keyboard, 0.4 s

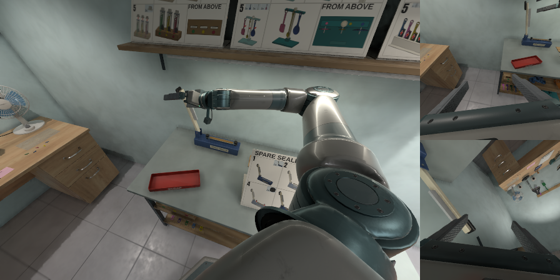R -156 335 634, -78 32 54, -62 -57 -54, 128. L -594 389 79, 8 63 77, 100 -9 -4, 128. Base. Head -36 43. Camera 732, 0 68 73, 100 0 0

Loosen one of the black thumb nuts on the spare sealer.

R> d117 f106 w11 k24 e24 l8
